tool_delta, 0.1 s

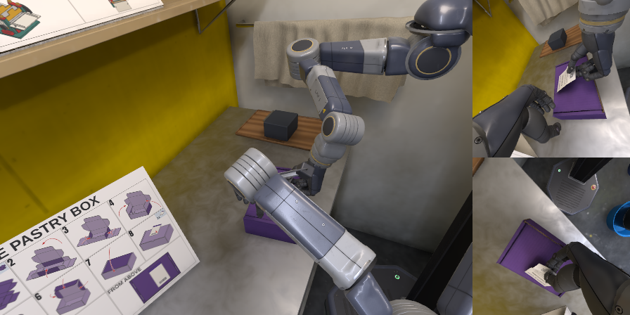R 83 517 539, -80 49 33, 45 87 -19, 0, tips 16 40 124, 24 51 125, 7 50 122, -10 43 56, -22 42 51. L -5 488 432, 1 100 0, 10 0 -99, 31, tips 15 -24 124, 21 -70 126, 4 -70 126, -12 -70 122, -27 -73 109. Base. Camera 640, -7 61 79, 99 12 0

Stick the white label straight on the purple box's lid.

R500515502502500500501t501512496i498495499m499493496r500499500l500500500 L492468511500499509501t500501500i500500499m500500500r500500500l500500500
